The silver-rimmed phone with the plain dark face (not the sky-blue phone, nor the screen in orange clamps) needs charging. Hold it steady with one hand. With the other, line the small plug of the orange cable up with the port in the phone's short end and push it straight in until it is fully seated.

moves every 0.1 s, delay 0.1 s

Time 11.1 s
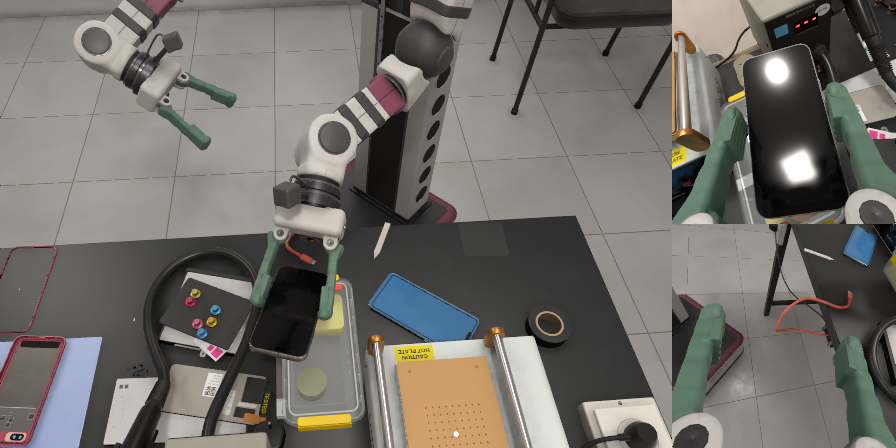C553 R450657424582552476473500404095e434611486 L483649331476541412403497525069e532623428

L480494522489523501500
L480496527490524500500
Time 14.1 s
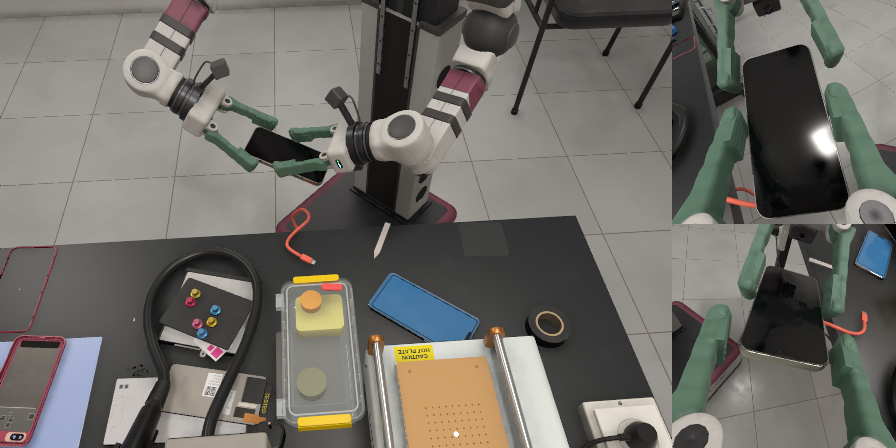C553 R468666419583551478474500403087e444613481 L476667417411539525527500596069e561628447

hold
hold
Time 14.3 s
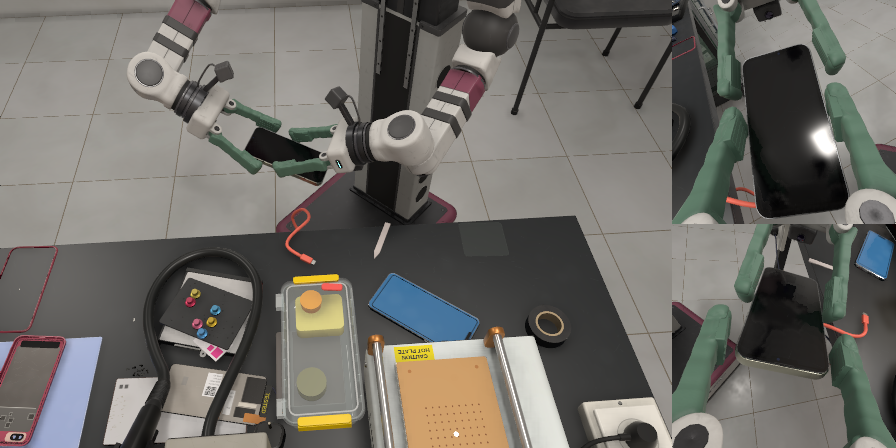C553 R469666419583551478474500403087e445613481 L476667417411539525527500596069e561628447

R500500500500500500460
R500500500500500500460
R501500500500500500460
hold
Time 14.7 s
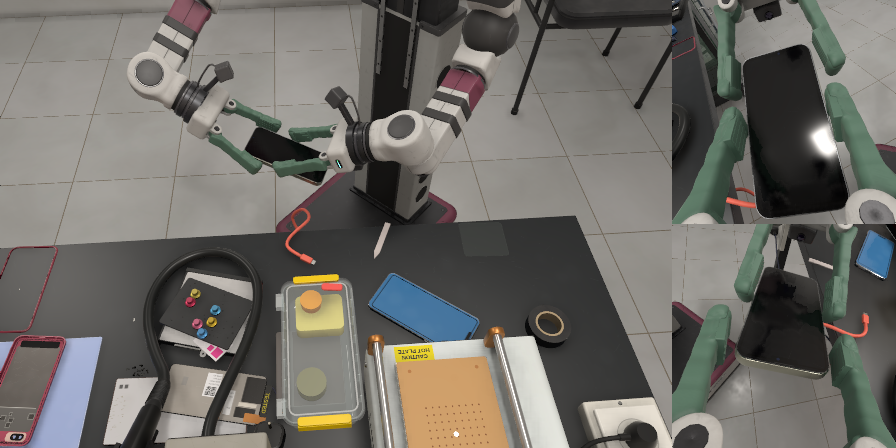C553 R469667419583551478474500403087e445613481 L476667417411539525527500596069e561628447

hold
R500499501500500500460
